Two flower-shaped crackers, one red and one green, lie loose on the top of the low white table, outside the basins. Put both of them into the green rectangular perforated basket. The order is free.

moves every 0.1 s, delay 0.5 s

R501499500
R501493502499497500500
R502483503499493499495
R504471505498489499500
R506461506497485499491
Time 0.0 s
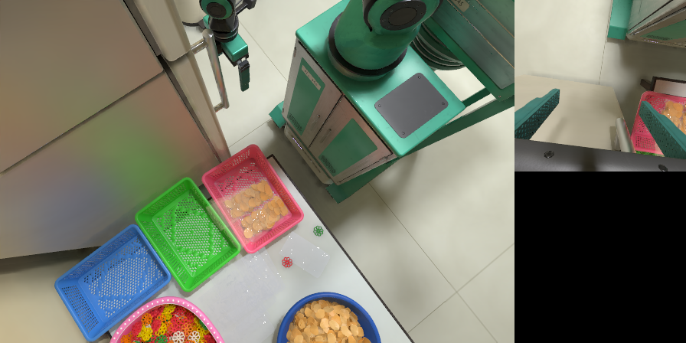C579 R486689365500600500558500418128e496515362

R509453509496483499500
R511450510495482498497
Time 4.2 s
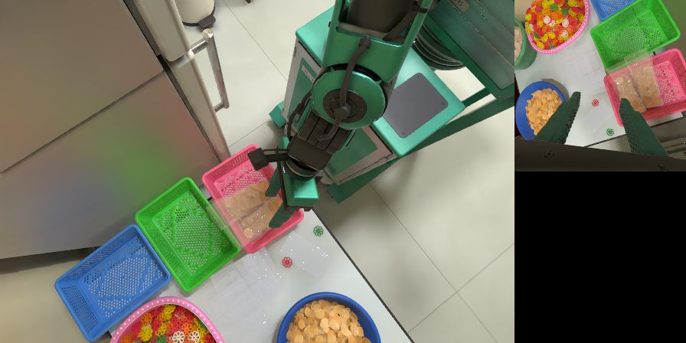C579 R513656258477590462488536592063e538496330

R523539491501483507500
R523538492501483508500
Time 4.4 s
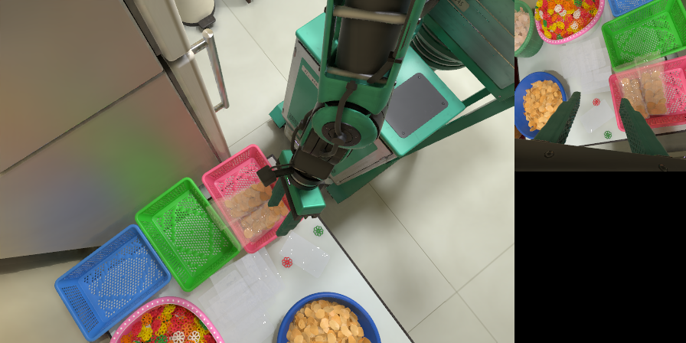C579 R516661255478588459478537590063e529502320

R525538494501483509500
R526538496502483508500
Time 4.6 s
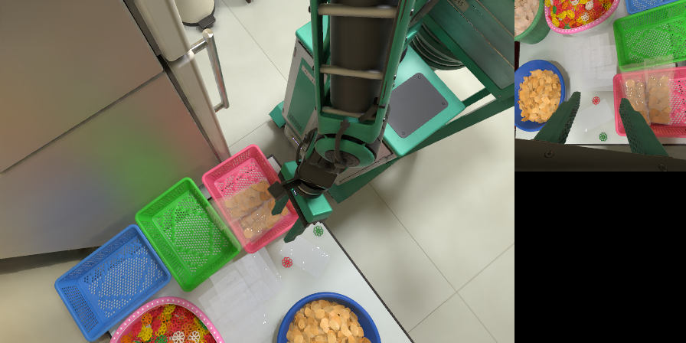C579 R520672250479587456461534585063e522510310

R527537497503483508500
R526536498502483508500
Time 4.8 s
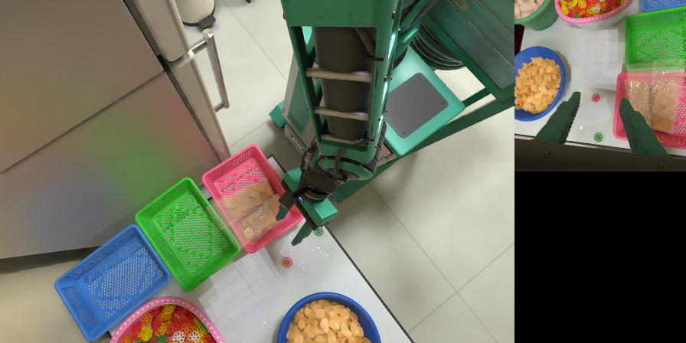C579 R525680248480586453449531580063e517519299

R528537498502483508500
R527538499502483508500
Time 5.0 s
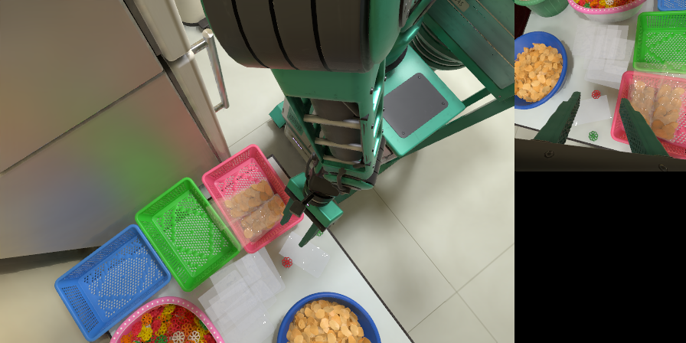C579 R528686246481586452440528575063e516528289

R527539497502483507500e496556477
R526541498502483507500e492557483
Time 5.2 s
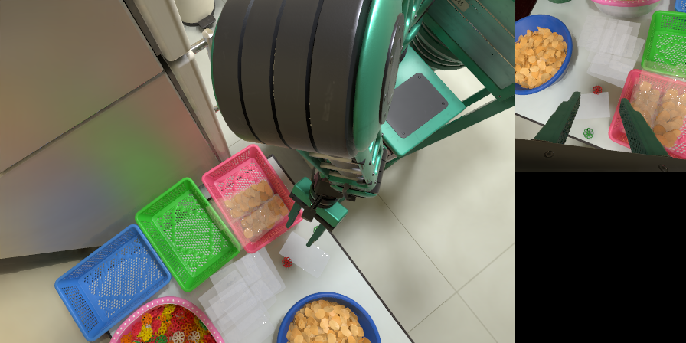C579 R534697245483585451427522565063e516538279

R523536498501486506500e490550488
R516525499500491504500
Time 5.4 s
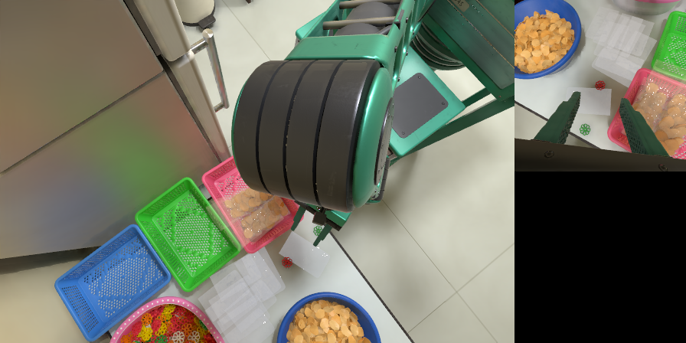C579 R540704244484585450418517555063e519548271

R511518499500494502500
R510517500500494502500e496518498
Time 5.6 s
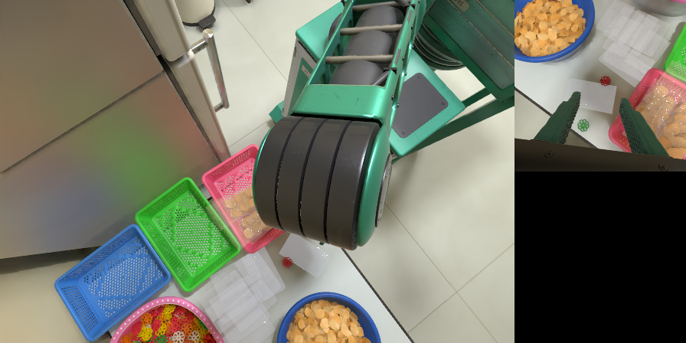C579 R544711244485585450413512547063e522558264

R510517501501495502500e523507489
R511517500501495502500e556500481
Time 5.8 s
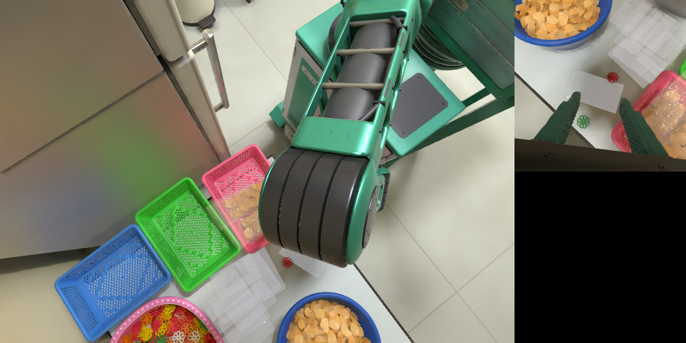C579 R550722243488585449406506533063e524569259

R509517499500495501500e572501480
R509519498500494501500e577510483
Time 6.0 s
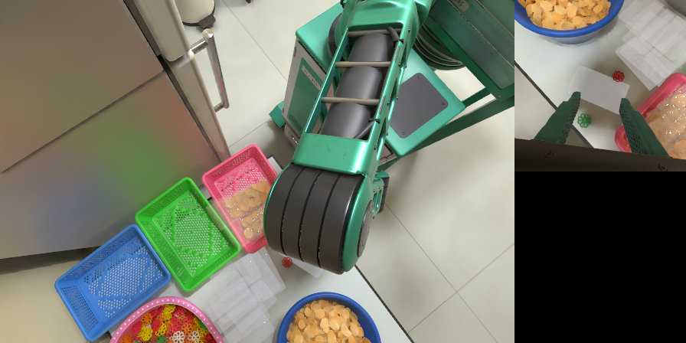C579 R553726242488585449404504528063e525576256

R508520498500494501500e567520489
R509522499500495501500e556528493
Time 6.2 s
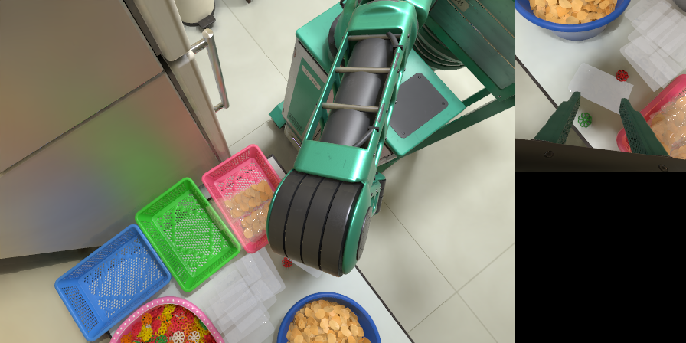C579 R554730242490585448403502524063e526579255

R508522499500496501500e542530496
R508521499500496501500e533531498
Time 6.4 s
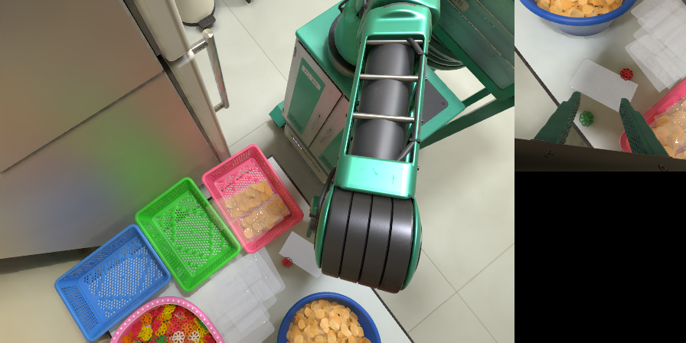C579 R556733242490585449402501521063e539579250

R505515500500497501500e519524499
R503507501e505515499
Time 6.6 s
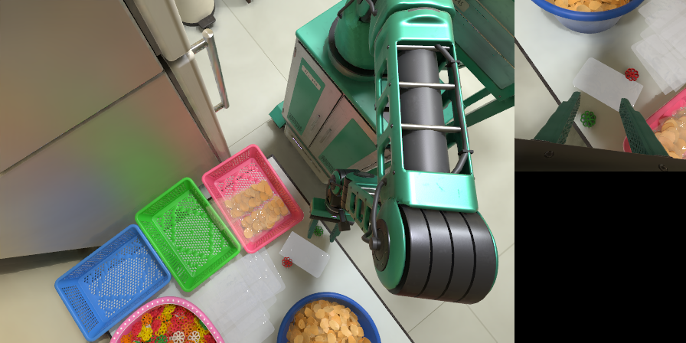C579 R557739241492585448401501516063e557580246

Re496508499
R502499500500500500500
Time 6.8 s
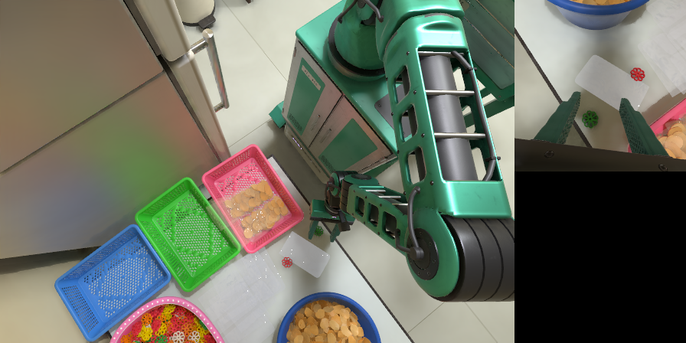C579 R559742241494585447401501513063e571585244

hold
hold
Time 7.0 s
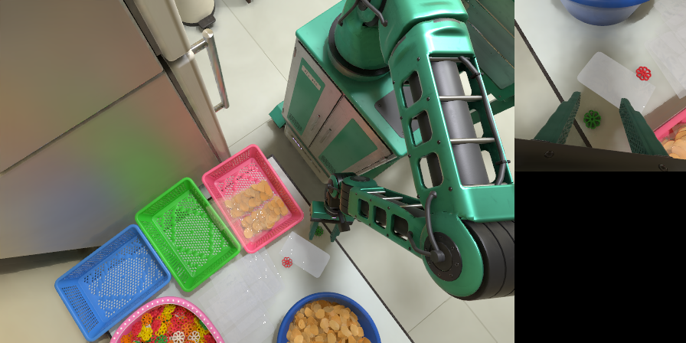C579 R560747240495585447400500510063e580590244

R503509505500500500496e506519500
R504520508e521533502
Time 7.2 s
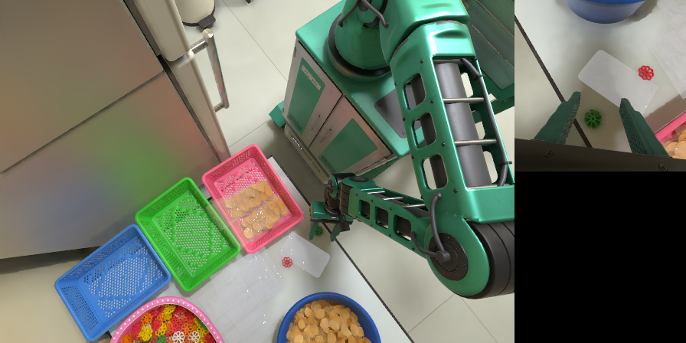C579 R560749240495585447400500508063e583593244

R505528509500499500500e532543505
R505529507e536544508
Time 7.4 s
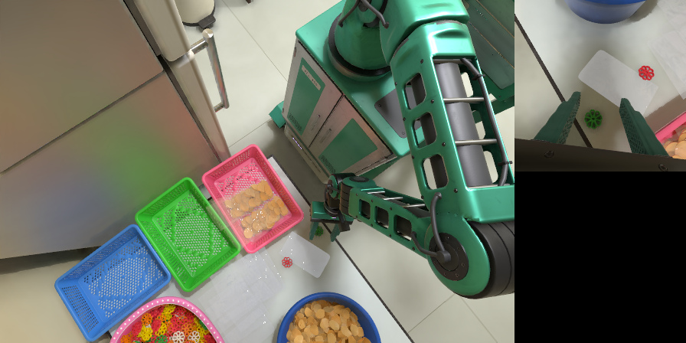C579 R561749240496585447400500508063e583593244

R504525505500500501496e532539510
R502521503e526534510
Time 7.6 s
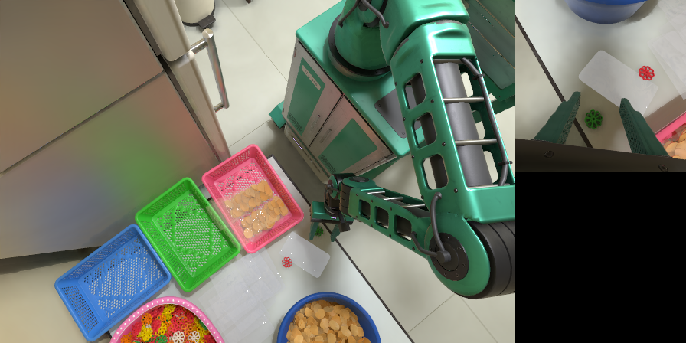C579 R561749240496585447400500508063e583593244

R501516501500500501496e517527508
R501513501e511523506
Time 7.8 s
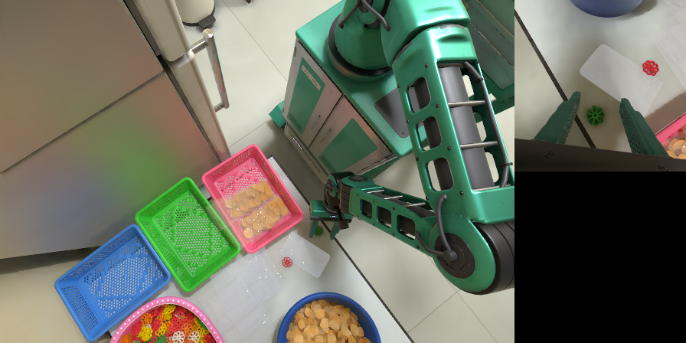C579 R562754242496585447400500508063e588598245

R501507500e504516503
hold
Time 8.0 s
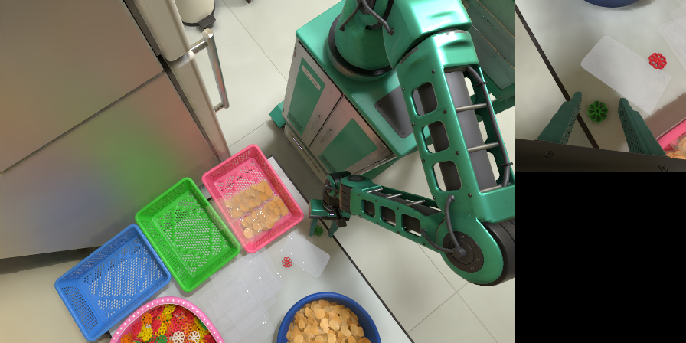C579 R562760243497585447400501507056e596607246

hold
R501499501500500500496
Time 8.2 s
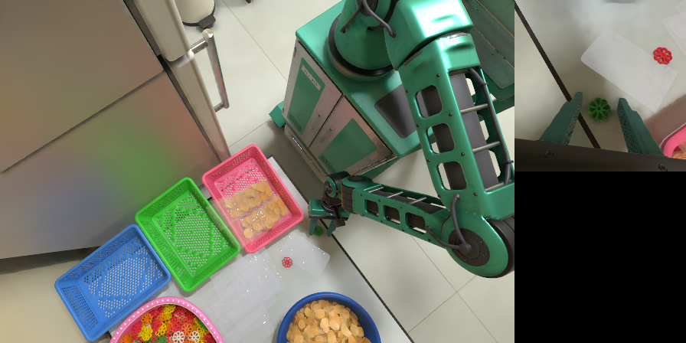C579 R562765244496585447400500507052e602613248

hold
R501500501500500500496
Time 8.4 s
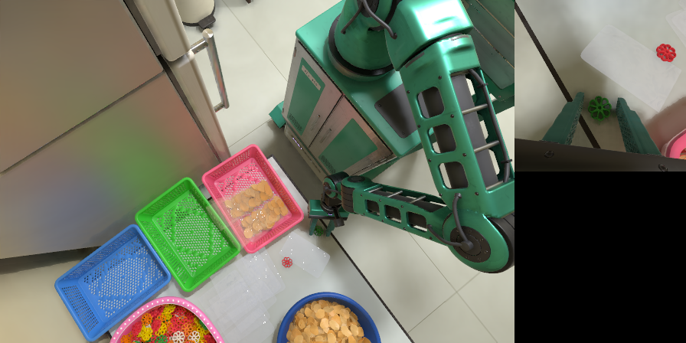C579 R563767244496585447400500507052e605616249

hold
R501500500499500500496
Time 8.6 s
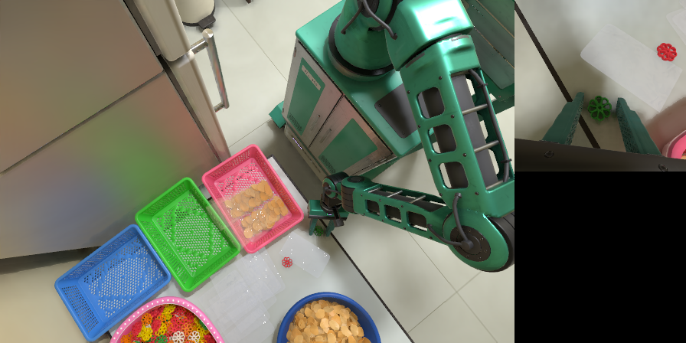C579 R563767244496585447400500507052e606617250

hold
R501499501500500500496
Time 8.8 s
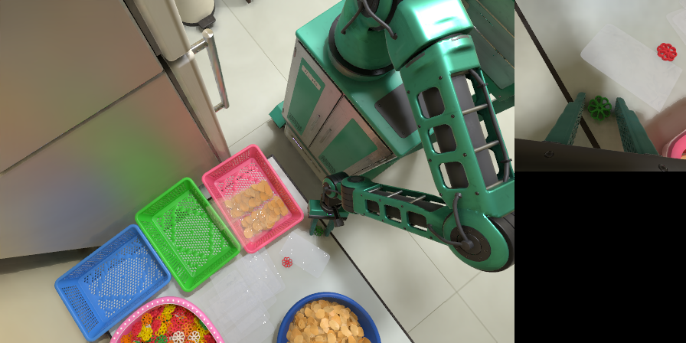C579 R562767244496585447400500507048e606617250

R501499501
R500498501500501500496
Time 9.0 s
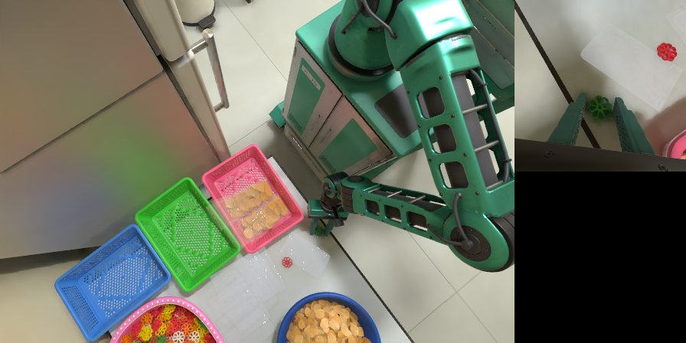C579 R563767244496585447400500507044e606617250

R498489500e510501504
R495477500500500501496e526498509
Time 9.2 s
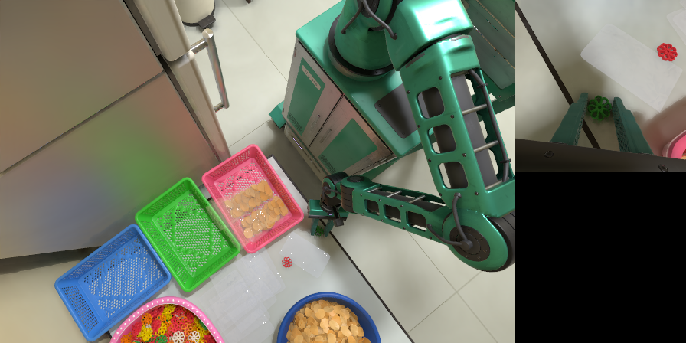C579 R563767244496585447400500507040e606617250

R493466501e537497515
R491461501e534499515
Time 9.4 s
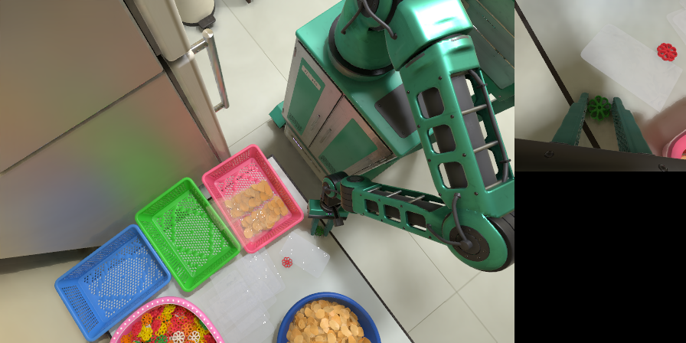C579 R563767244497585447400500507038e606617250

R493466500e525503513
R495477499e508504505
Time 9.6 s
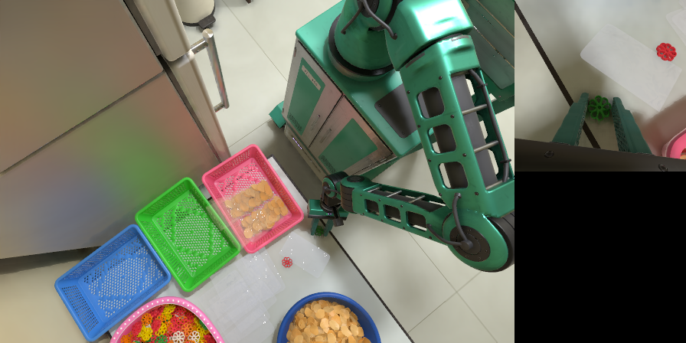C579 R562767244496585447400500507038e606617250

R498488499e497504499
hold
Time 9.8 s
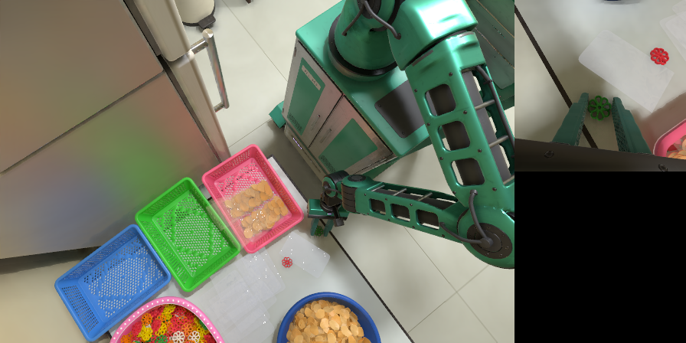C579 R561761244496585447400500507038e611615252

hold
hold
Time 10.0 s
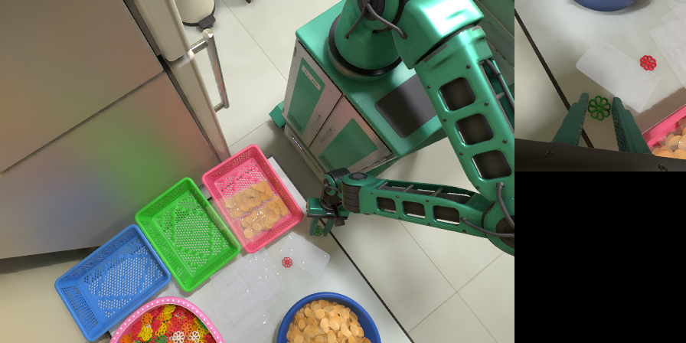C579 R559755244496585447400500507038e620614255

R501500501
R501498501
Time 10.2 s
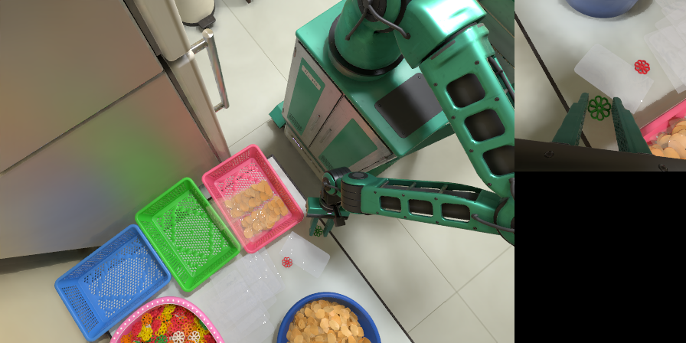C579 R558749244496585447400499507038e624613257

R500488501500502500500
R497476500500505500500
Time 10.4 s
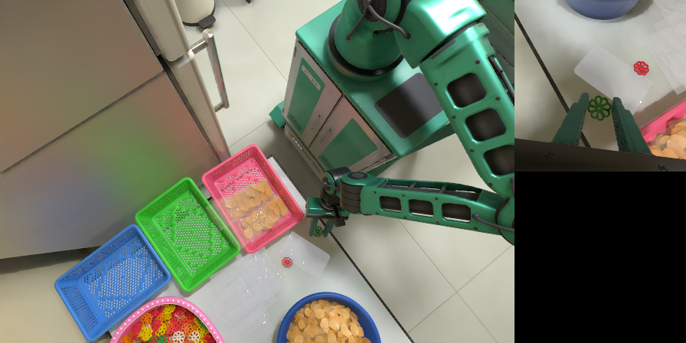C579 R558748244496585447400500507038e624613257

R490464500501508500500
R481457499501510500500e479462489
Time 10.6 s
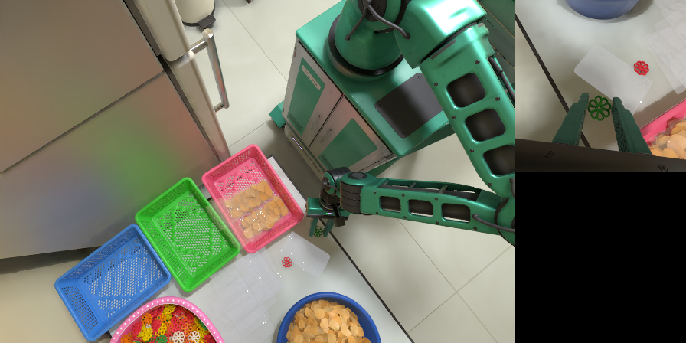C579 R558748244496585447400500507038e624613257

R469459498501511500500e466465484
R459467498500511500500
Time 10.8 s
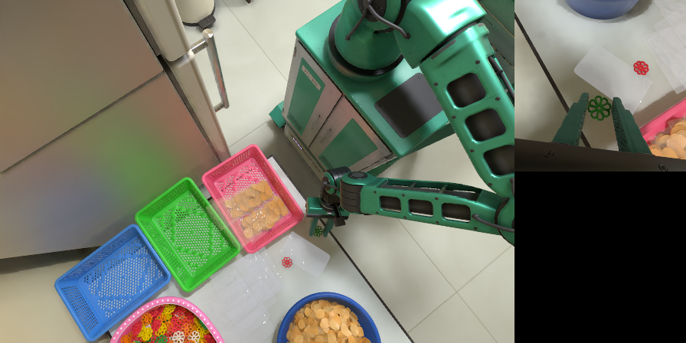C579 R558748244496585447400500507038e624613257

R451478498500511500500
R446487498500511500500
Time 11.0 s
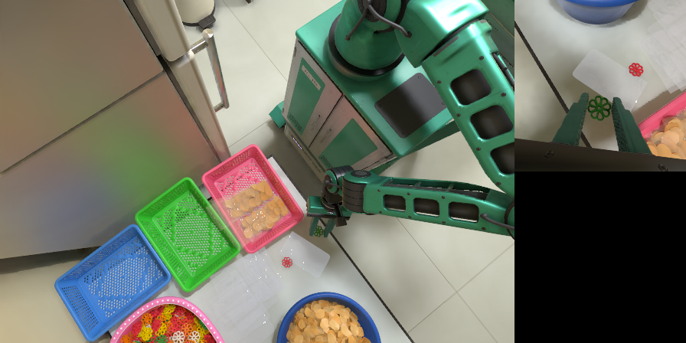C579 R556742244494585447401500512038e625608257

R444493497500510500500e442501482
R444497498500509501500
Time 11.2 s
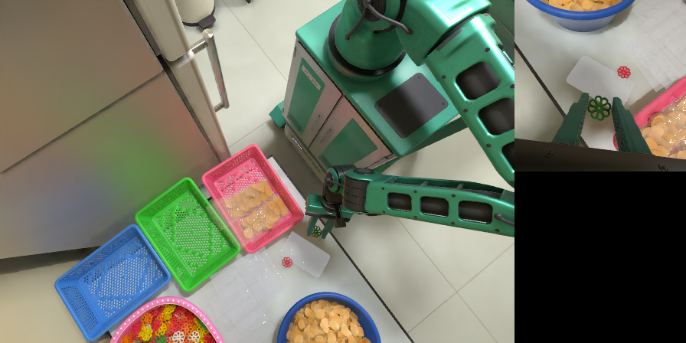C579 R551732244490585449402500519038e623599256

R444499497499509501500
R444499498499509501500
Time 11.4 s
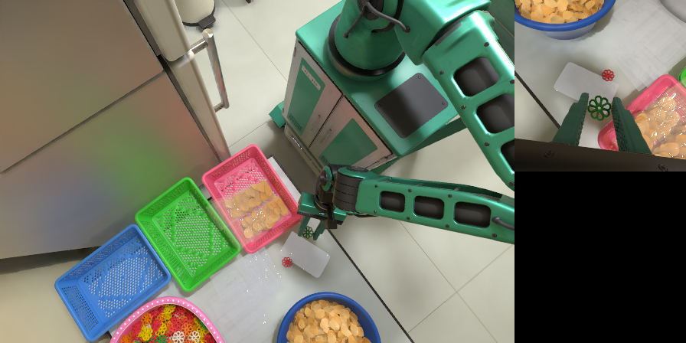C579 R542726243486585450404500527038e616592253

R444499498499509501500e453511493
R445498498499508501500e457512495
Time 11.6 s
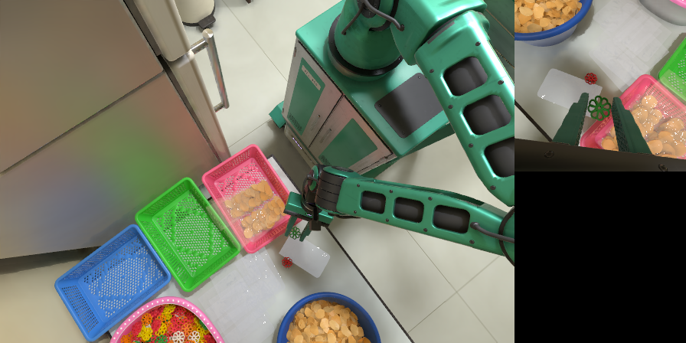C579 R531724243482585451406500535038e605589249

R444498498500509501500e459513497
R443498498500509501500e459512498
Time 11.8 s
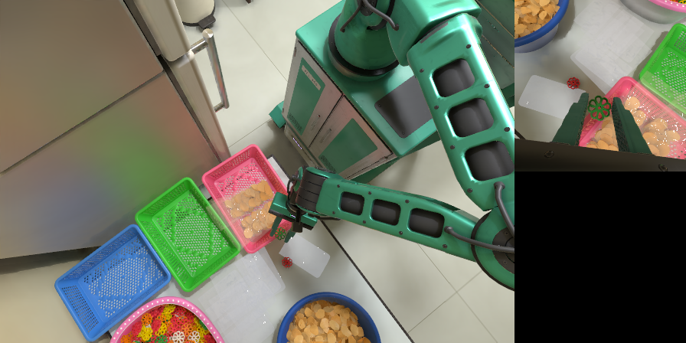C579 R519724243478585452408499540038e595589247

R445499498499509501500e461513499
R444499498499509501500e461514501
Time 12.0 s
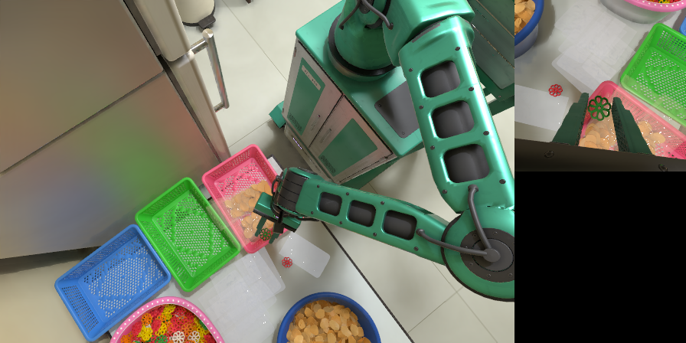C579 R507724242475585453411500546038e585589245

R445502498500509501500e462516502
R444506498500509501500e461520503
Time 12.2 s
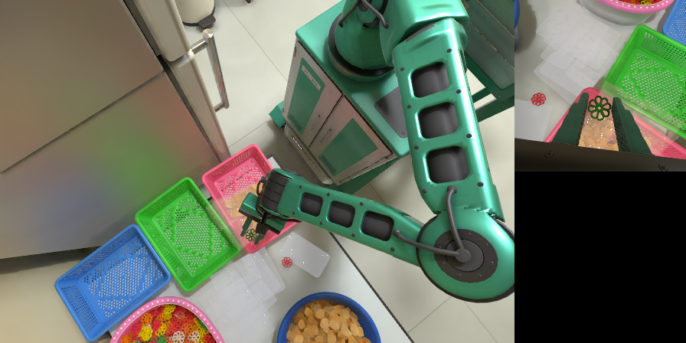C579 R498724242473584454413499550038e577591244

R449512499499508501500e463526504
R451519499499508501500
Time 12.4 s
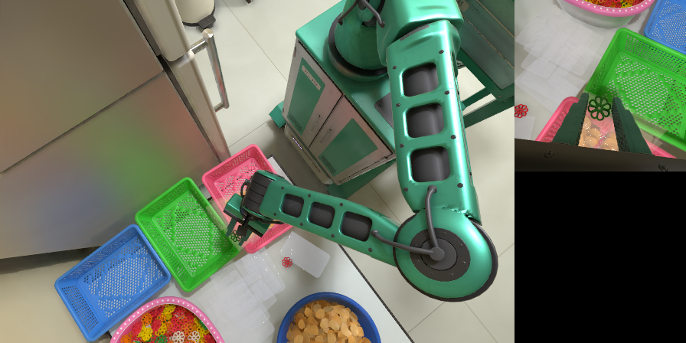C579 R487724241470584456417499556038e569591244

R455528499499508501500
R460535499499507501500
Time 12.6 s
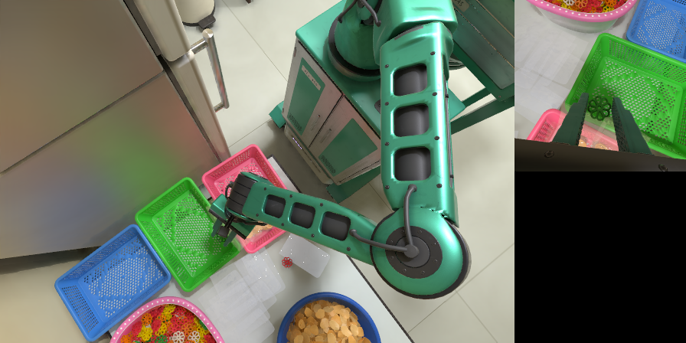C579 R475724241467584457421499561038e562593244

R467541499499505501500
R471545499499505501500
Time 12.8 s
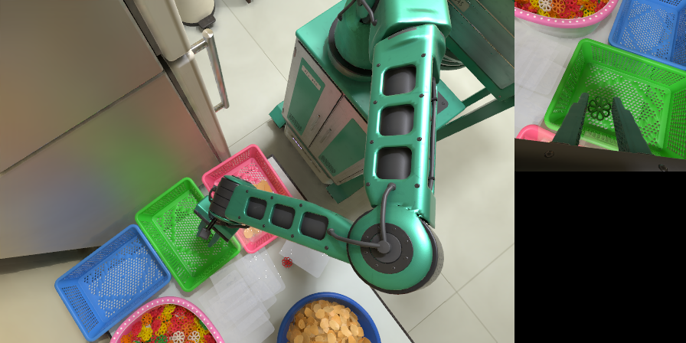C579 R460726241463584460426499567038e555595245

R478546499499504501500
R483542499499503502500
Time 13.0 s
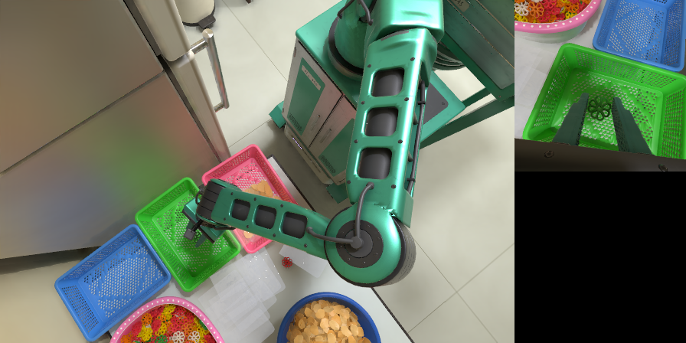C579 R452730241462584461428499570038e548599246

R489535500499502501500
R494525500
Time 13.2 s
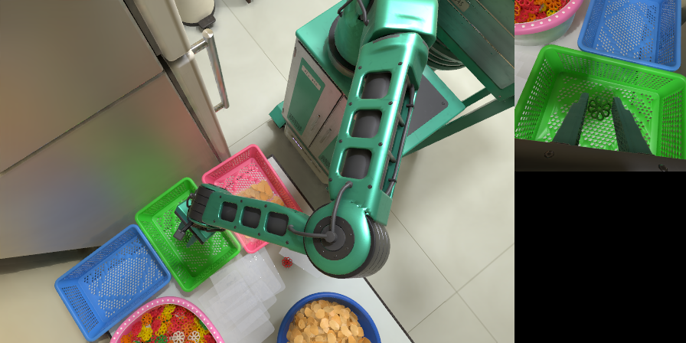C579 R443737240459584463432500574038e541606247

R498518500
R500515501
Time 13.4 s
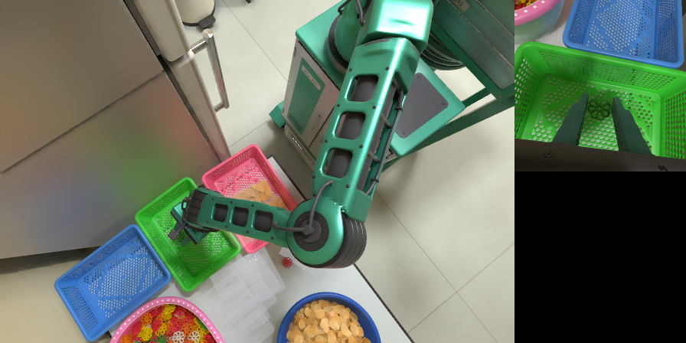C579 R436749240458583464435500576038e536613249

R501507500
hold
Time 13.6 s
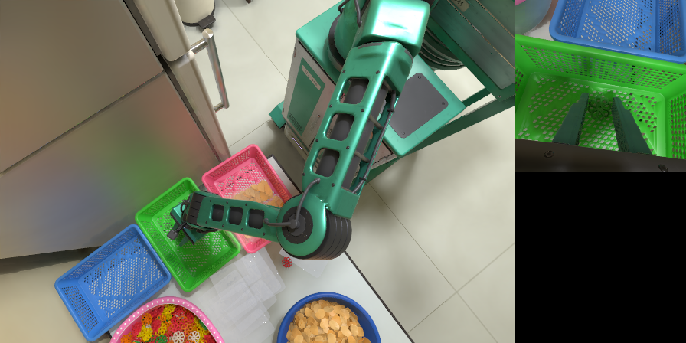C579 R433756240457583465437500577038e532621252

hold
hold
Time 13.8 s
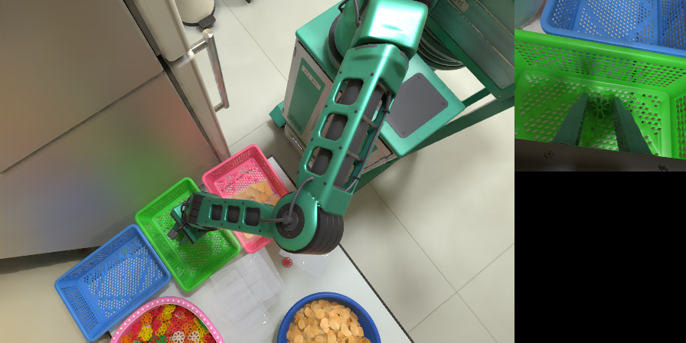C579 R431763240456583465437500578038e530625254

hold
hold
